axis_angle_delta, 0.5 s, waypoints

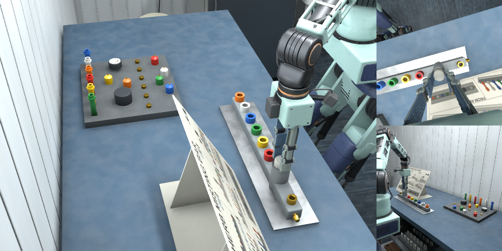R 438 451 109, 0 1 -100, 0 100 1, 33. Base. Camera 804 1185 834, -15 -77 -62, -98 20 -1

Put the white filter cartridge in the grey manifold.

position: -0.1 0.0 0.0; gripper: 4.5
base: 0.0 0.0 0.0
